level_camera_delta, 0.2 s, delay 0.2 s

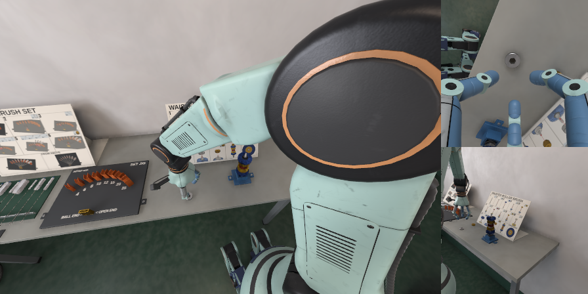R -131 535 252, -2 100 3, -14 -3 99, 46, tips 0 -31 147, 27 16 147, -27 16 147. Base. Camera 634, 0 77 64, 100 0 0

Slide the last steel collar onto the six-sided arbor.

R493555497496499497501t500500500i500500500m500500500
